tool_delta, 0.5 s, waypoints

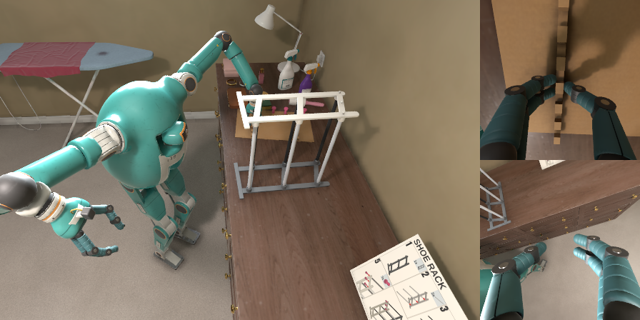R -283 657 356, 58 81 4, -11 13 -98, 42, tips 0 -30 146, 12 29 146, -12 29 146. L 118 1079 1342, 0 99 12, 100 1 -5, 11, tips 0 14 145, 12 -13 146, -12 -14 146. Base. Camera 1105, 3 72 69, 100 -4 0

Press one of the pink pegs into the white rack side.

R500500500500499500501t500500500i500500500m500500500 L494503499500500498489t500489496i500509497m500508496 B500500500
